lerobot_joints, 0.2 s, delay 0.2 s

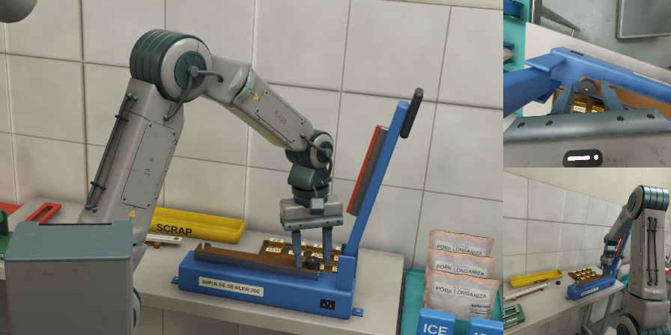R joints 46 18 -11 110 -2 49 124, 312 -391 942, -4 -10 -99, -3 99 -10, 44. Torso joints 450. Base. Camera -885 -93 1602, 92 -13 -36, -12 -99 5
{"j1.pos": 45.7, "j2.pos": 18.1, "j3.pos": -10.7, "j4.pos": 110.1, "j5.pos": -2.4, "j6.pos": 48.7, "j7.pos": 124.4, "grip.pos": 40, "t1.pos": 449.6, "forward.pos": 0.0, "left.pos": 0.0, "turn_left.pos": 0.0}

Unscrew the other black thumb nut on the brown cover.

{"j1.pos": 46.1, "j2.pos": 18.2, "j3.pos": -10.3, "j4.pos": 110.2, "j5.pos": -2.3, "j6.pos": 48.4, "j7.pos": 122.2, "grip.pos": 15, "t1.pos": 449.5, "forward.pos": -0.3, "left.pos": 0.0, "turn_left.pos": 0.0}
